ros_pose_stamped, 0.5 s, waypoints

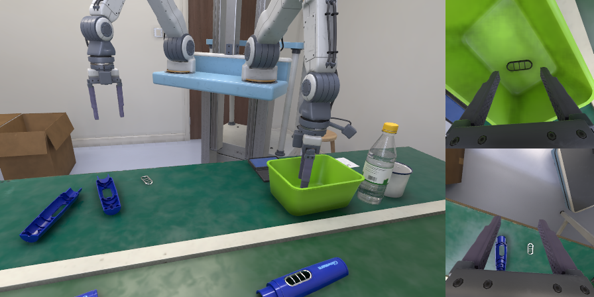R 679 -150 163, 0 0 -100, -87 50 0, 62. L 565 445 57, 0 0 -100, 96 28 0, 68. Camera 1181 545 389, -80 -45 -39, -50 86 4
right_pose: {position: {x: 0.6789, y: -0.1502, z: 0.1629}, orientation: {x: 0.500, y: -0.866, z: 0.001, w: 0.000}}
right_gripper: {position: 0.0623}
left_pose: {position: {x: 0.5652, y: 0.4452, z: 0.0569}, orientation: {x: -0.598, y: -0.801, z: 0.001, w: 0.000}}
left_gripper: {position: 0.0678}

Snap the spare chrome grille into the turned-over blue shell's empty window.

right_pose: {position: {x: 0.6789, y: -0.1499, z: 0.1626}, orientation: {x: 0.500, y: -0.866, z: 0.001, w: 0.000}}
left_pose: {position: {x: 0.5660, y: 0.4441, z: 0.1011}, orientation: {x: -0.591, y: -0.806, z: 0.001, w: 0.000}}
